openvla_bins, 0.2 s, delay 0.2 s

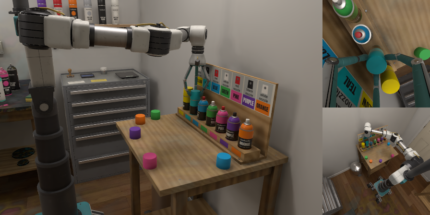R 175 -72 1296, -1 94 33, -79 -20 57, 46, tips 0 -29 199, 25 16 199, -25 15 199. Base. Camera 1364, 1 -94 -33

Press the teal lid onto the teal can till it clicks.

128 128 128 128 128 128 44 128 128 128 128 128 128 128 128 128 128 128 128
